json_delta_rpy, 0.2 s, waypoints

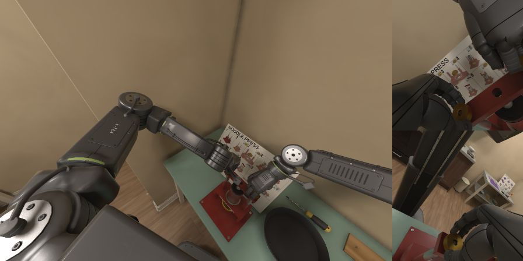R 390 -94 287, -1 1 -100, -73 69 1, 23, tips 12 22 105, 20 57 106, 5 58 106, -9 34 53, -18 33 48. L 448 15 287, 0 0 -100, -92 40 1, 23, tips 13 -20 105, 20 -56 106, 5 -57 106, -8 -34 54, -18 -33 49. Base. Camera 130 33 803, 65 30 -70, 41 -91 0

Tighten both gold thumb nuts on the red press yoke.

{"right": {"position": {"x": 0.3, "y": -0.2, "z": 0.2}, "rotation": {"roll": 0.0, "pitch": 0.1, "yaw": -21.5}, "grip": 0.10, "thumb": {"thumb_x": 1.7, "thumb_y": 17.8, "thumb_z": -5.4}, "index": {"index_x": -1.0, "index_y": -7.7, "index_z": -2.3}, "middle": {"middle_x": -0.2, "middle_y": -7.7, "middle_z": -2.7}, "ring": {"ring_x": 0.0, "ring_y": -0.5, "ring_z": -1.3}, "little": {"little_x": 1.0, "little_y": 0.0, "little_z": -2.0}}, "left": {"position": {"x": -0.9, "y": 0.9, "z": 0.4}, "rotation": {"roll": 0.0, "pitch": 0.1, "yaw": -21.5}, "grip": 0.10, "thumb": {"thumb_x": 1.0, "thumb_y": -19.0, "thumb_z": -5.0}, "index": {"index_x": -1.0, "index_y": 10.0, "index_z": -3.0}, "middle": {"middle_x": 0.0, "middle_y": 9.0, "middle_z": -3.0}, "ring": {"ring_x": 0.0, "ring_y": 0.0, "ring_z": -2.0}, "little": {"little_x": 1.0, "little_y": 0.0, "little_z": -2.0}}, "base": {"forward": 0.2, "left": 0.6, "turn_left": 0.0}}
